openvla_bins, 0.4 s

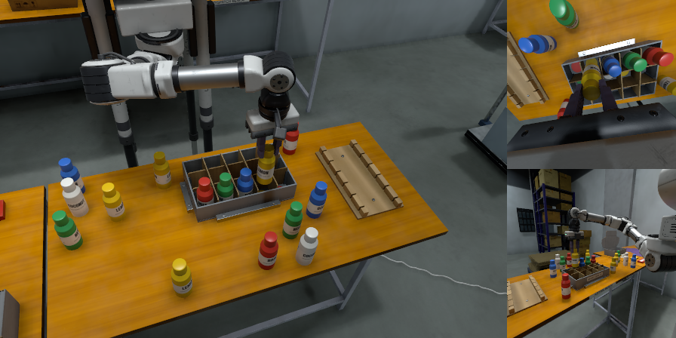R 36 -44 916, -6 67 74, -94 21 -27, 28. Base. Camera 824, 6 -68 -73

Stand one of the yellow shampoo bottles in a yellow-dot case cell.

126 154 156 128 128 128 51 128 128 128
